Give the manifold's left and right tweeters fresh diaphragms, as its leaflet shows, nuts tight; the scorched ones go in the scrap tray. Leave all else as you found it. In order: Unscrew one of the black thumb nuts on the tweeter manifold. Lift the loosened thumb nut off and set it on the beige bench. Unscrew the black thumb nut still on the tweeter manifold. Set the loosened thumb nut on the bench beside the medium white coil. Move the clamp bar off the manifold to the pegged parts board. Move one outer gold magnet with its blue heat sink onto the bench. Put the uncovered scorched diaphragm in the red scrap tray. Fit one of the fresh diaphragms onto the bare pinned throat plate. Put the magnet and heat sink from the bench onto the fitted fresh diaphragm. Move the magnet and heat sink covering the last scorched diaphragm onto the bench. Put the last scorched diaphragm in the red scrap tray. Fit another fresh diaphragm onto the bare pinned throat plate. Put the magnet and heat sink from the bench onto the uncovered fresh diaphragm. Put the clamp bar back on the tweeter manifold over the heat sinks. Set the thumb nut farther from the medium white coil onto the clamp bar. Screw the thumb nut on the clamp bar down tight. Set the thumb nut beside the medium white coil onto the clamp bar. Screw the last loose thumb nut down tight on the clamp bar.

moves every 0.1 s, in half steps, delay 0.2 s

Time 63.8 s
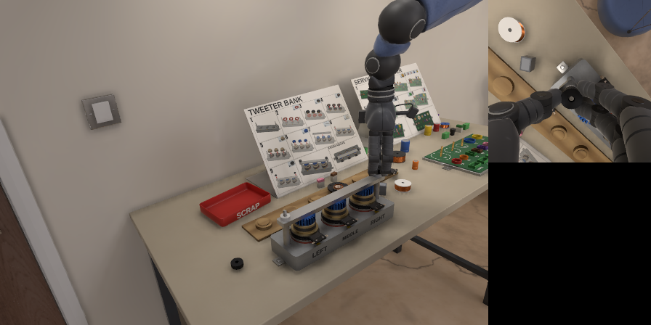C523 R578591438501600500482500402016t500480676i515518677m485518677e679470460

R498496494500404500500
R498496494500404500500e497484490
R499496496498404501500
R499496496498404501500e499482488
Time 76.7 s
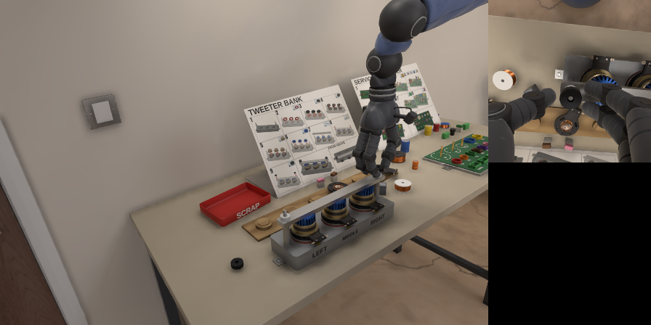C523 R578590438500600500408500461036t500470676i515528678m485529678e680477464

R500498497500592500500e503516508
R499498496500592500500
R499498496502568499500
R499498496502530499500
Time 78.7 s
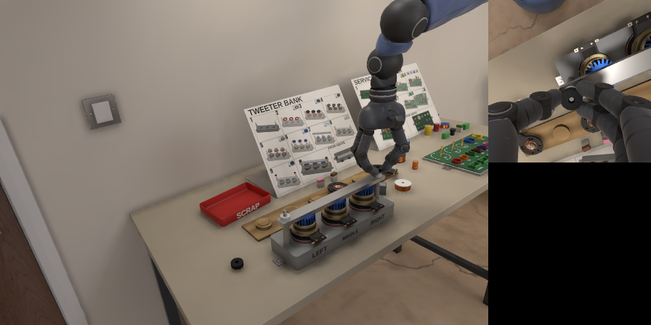C523 R578590438500600500401500487016t500480675i515517676m485519676e680474462

R497494500500408500500
R496494498500410500500
R496494498500412500500
R496494498500412500500
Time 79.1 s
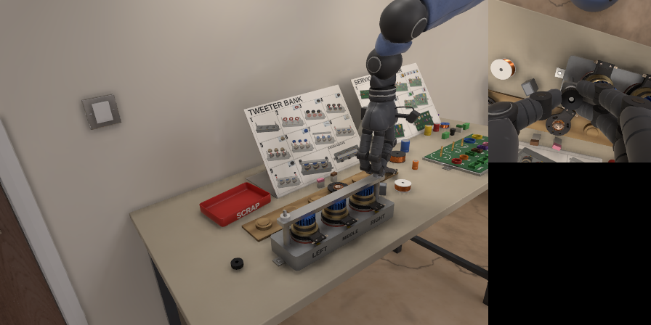C523 R578590438501600500439500421016t500480675i515517676m485519676e679471460

R495494496500408500500
R495494496500406503500e499488491
R496494495500404503500
R496494495500402500500
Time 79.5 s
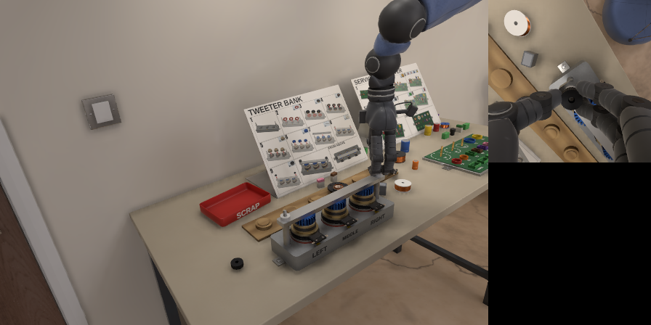C523 R578590438501600500495500400016t500480675i515517676m485519676e679469459

R495494494500402500500e491482487
R495494494501404502500e494478485
R497494492501404502500e496482488
R497494492500402500500e496484488
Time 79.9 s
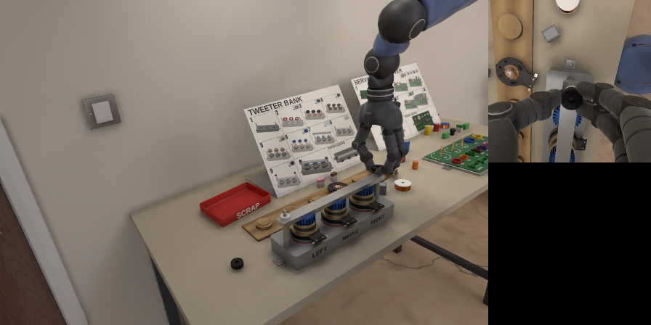C523 R577590438501600500570499428016t500480675i515518676m485519676e678464456

R497494492500402500500e498484487
R500494493500404500500e499484488
R500494493498404501500
R500494493498402501500e501482487
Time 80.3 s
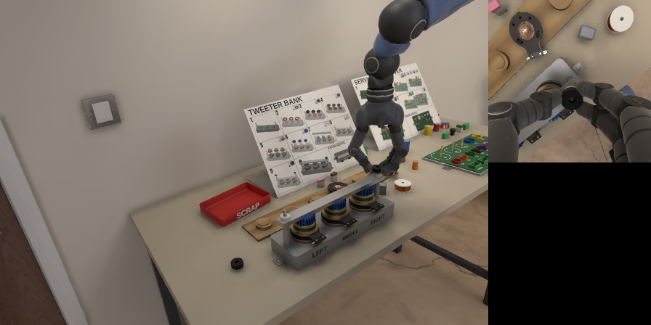C523 R577590438501600500600499494016t500480675i515518676m485519677e676460452

R501494492501402502500
R503494493501404502500e499482486
R501494494498404501500
R501494494498404501500e499484486
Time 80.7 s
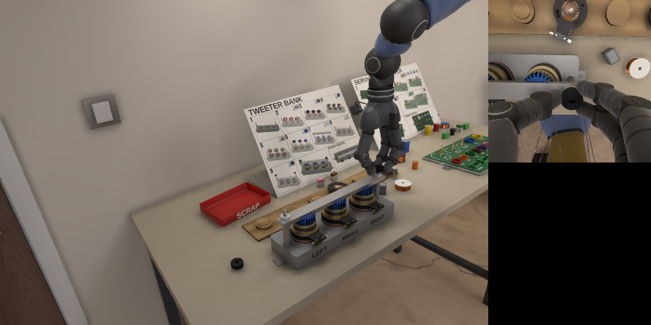C523 R577590437500600501578499563016t500480675i515518676m485519677e676455449

R502494496500404500500
R502494496500404500500
R502494496498404501500e499484486
R503494498498432501500
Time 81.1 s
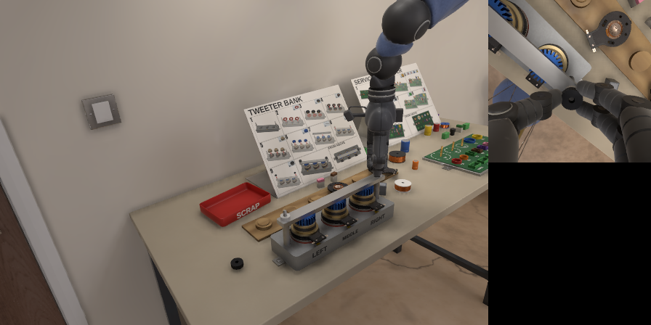C523 R577590437500600501524499597016t500480675i515518676m485519677e675452446

R500494497500472500500
hold
Rt500531484i500477490m500475489
Rt500526488i500481493m500479492
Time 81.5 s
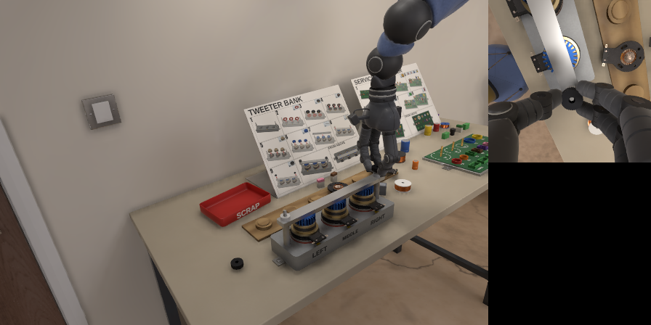C523 R577590437500600501485499599016t500480675i515518676m485519677e674449443

Rt500523490i500483494m500481493
hold
R500492497t500524489
hold
Rt500525488i500482492m500480492
Rt500524489i500482493m500481492
hold
Rt500516494i500488496m500487496
Rt500504499i500497499m500497499e507512513
Rt500499500i500501500m500501500e510520520
Rt500498500i500502500m500502500e508522521
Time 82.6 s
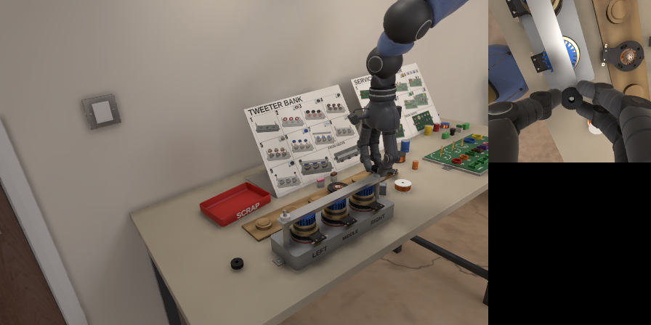C523 R577590437500600500485500599017t500479675i515518677m485520677e675449443

R500494497500512500500t500497499i500503499m500503499e511536532
R499494496500548500500t500495500i500506500m500505500e513552545
R499494498500582500500t500495500i500508500m500506500
R499496498502594499500t500496501
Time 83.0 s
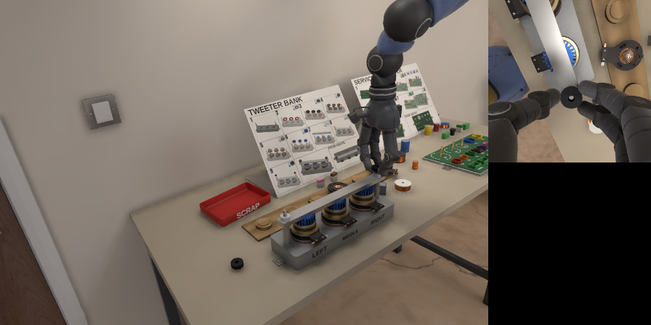C523 R577589437500600500489500599023t500476676i515521678m485523677e677454448

R498496497502596499500i500503501
R498496497500596500500t500498501e501522514
R499498498500596500500
R500498497500596500500
